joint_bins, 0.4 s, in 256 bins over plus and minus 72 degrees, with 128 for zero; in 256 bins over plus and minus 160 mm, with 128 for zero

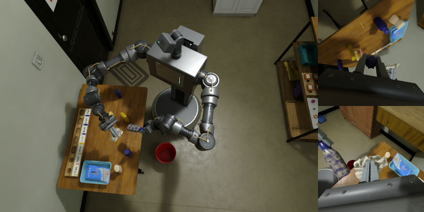R joints 84 35 -68 90 -64 4 -121, 644 -118 1019, 30 64 -70, 95 -18 25, 2. L joints 85 27 -77 120 -66 -23 71, 521 17 981, 39 -55 -73, 85 -9 52, 28. Torso joints 687. Base. Camera 734 366 2344, -29 -24 -93, -53 85 -5

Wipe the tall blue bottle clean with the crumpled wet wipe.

128 128 128 128 128 128 128 1 128 128 128 128 128 128 128 35 128 128 128 127
